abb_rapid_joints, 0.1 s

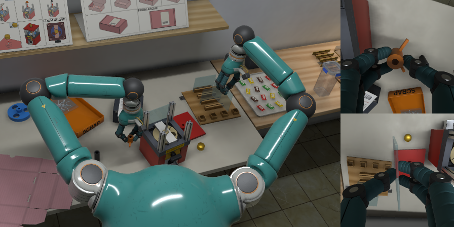R joints 138 72 -79 83 115 -107 -75, 535 -228 293, -3 6 -100, -52 85 7, 0, tips 0 -8 145, 12 7 146, -12 7 146. L joints 130 69 -74 128 112 -90 29, 378 118 172, 1 0 -100, -51 86 -1, 12, tips 0 15 146, 12 -16 147, -12 -13 146. Torso joints 348. Base. Camera -631 142 1318, 70 -11 -70, -4 -99 12
T_ROB_R: MoveAbsJ [138.3,71.7,-79.2,82.7,115.0,-106.8,-75.3], vmax, fine, tool0;
T_ROB_R: g_MoveTo 0.0;
T_ROB_R: Set_thumb [0.0,-7.7,145.3];
T_ROB_R: Set_index [11.5,7.2,146.3];
T_ROB_R: Set_middle [-11.5,7.0,146.5];
T_ROB_L: MoveAbsJ [130.0,69.2,-73.7,128.1,111.9,-89.8,29.2], vmax, fine, tool0;
T_ROB_L: g_MoveTo 12.0;
T_ROB_L: Set_thumb [0.0,14.7,145.7];
T_ROB_L: Set_index [11.5,-16.0,147.3];
T_ROB_L: Set_middle [-11.5,-12.6,146.0];
Set_torso [348.0];
Set_base [0.0,0.0,0.0];

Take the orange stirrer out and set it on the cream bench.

T_ROB_R: MoveAbsJ [138.5,71.7,-79.1,82.6,115.1,-106.9,-75.3], vmax, fine, tool0;
T_ROB_R: Set_thumb [0.0,7.4,138.1];
T_ROB_R: Set_index [11.5,-4.1,140.9];
T_ROB_R: Set_middle [-11.5,-6.0,140.5];
T_ROB_L: MoveAbsJ [124.3,69.7,-77.2,132.0,104.3,-85.2,30.4], vmax, fine, tool0;
T_ROB_L: g_MoveTo 0.0;
T_ROB_L: Set_thumb [0.0,3.8,141.7];
T_ROB_L: Set_index [11.5,-5.1,143.4];
T_ROB_L: Set_middle [-11.5,-6.6,143.5];
Set_base [0.0,-0.2,0.0];
